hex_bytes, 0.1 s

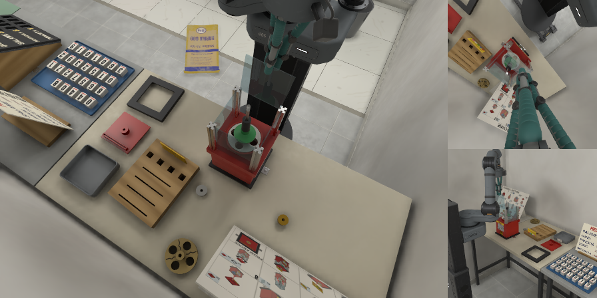R 93 373 357, -7 100 4, 50 0 86, 7. Base. Camera 754, -1 91 41, 100 1 0

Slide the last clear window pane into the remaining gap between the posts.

81780B8097FE7B27FFFFF800800800
